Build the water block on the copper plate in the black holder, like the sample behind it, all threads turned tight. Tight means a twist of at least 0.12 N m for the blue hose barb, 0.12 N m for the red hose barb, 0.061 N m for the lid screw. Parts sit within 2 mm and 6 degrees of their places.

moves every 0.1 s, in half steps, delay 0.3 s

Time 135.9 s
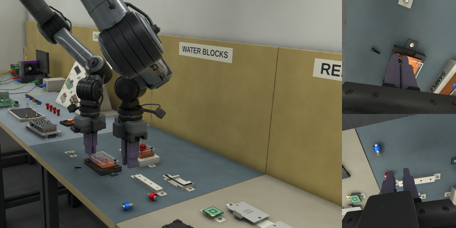C514 R478600498500600500440500580018e485512426 L438615560500600500585500552006e399511614

L500506497500618500500
L500506497500618500500e550462491
L498506499500618500500
L498506499500618500500e536472489
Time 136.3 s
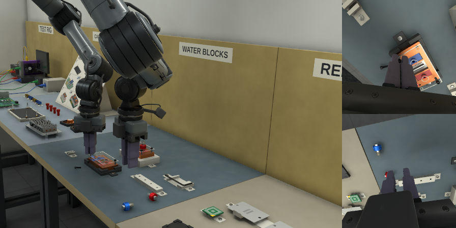C514 R478600498500600500440500580018e485512426 L438615560500600500594500466006e410503615

L498506499500618500500e517488493
L500506500500618500500e508494497
L500506500500618500500e500500500
L500506500500618500500e498502499
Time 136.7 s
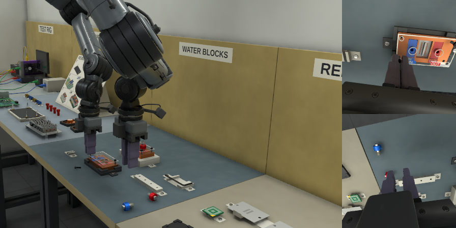C514 R478600498500600499440500580018e485512426 L438615560500600500533500406006e418496613

L500506500500618500500e496506499
L500506500500618500500e498504499
L500506500500616500500e497504500
L502506501500602500500e487514502
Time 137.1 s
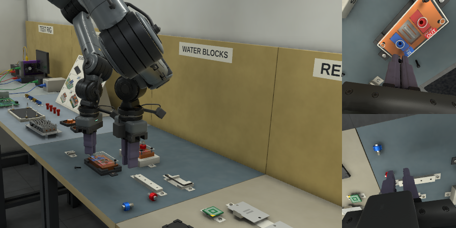C514 R478600498500600500440500580018e485512426 L438615560500600500448500415006e418496613

L502504501500584500500e493508499
L502504501500562500500
L502504501500542500510
L500504500500522500500
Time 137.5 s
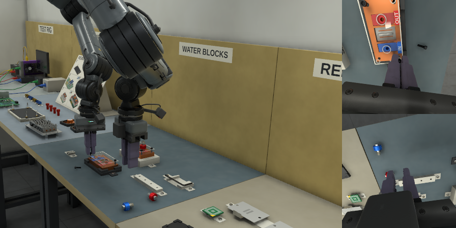C514 R478600498500600499440500580018e485512426 L438615560500600500402500478006e417497614

hold
hold
L498502499500492500500
L500500497500452500500
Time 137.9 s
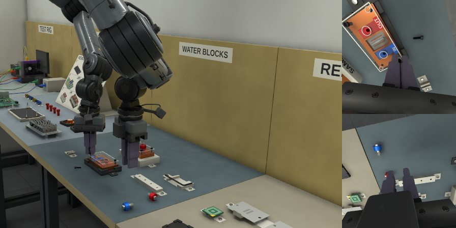C514 R478600498500600499440500580018e485512426 L438615560500600500400500505013e419495613

L500500497500408500500
L500500497500386500500
L500500500500382500500
L502500501500384500500
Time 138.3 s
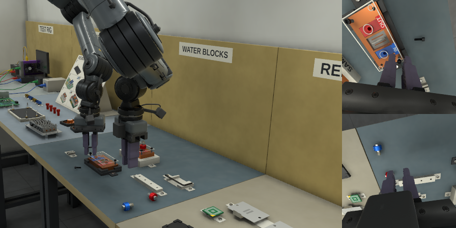C514 R478600498500600499440500580018e485512426 L438615560500600500402500480016e414499614

L502502501500384500500
L500502500500384500500
L498500499500384500500
L500500500500382500500
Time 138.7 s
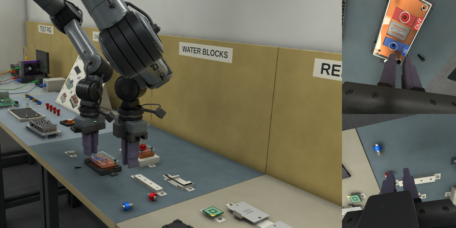C514 R478600498500600500440500580018e485512426 L438615560500600500453500412016e403508615

L500500500500382500500
L500502500502384501500
L500502500502384501500
L500500500501384498500
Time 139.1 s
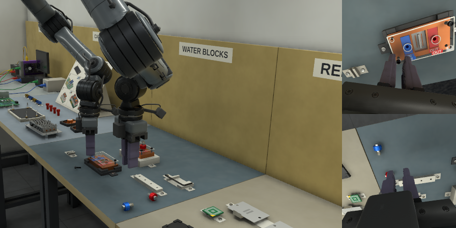C514 R478600498500600499440500580018e485512426 L438615560500600499540500408016e393515613

L499500502501384498500
L500500500500384500500
L501502498500384500500
L501500498500384500500
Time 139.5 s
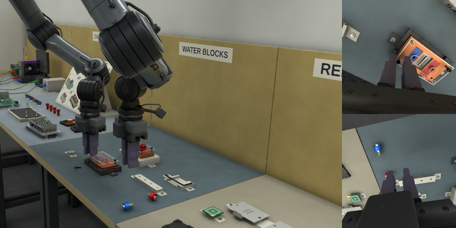C514 R478600498500600499440500580018e485512426 L438615560500600500596500472016e383523607

L498500499500382500500
L498500499500382500500
L501500498501384498500
L501500498501386498500
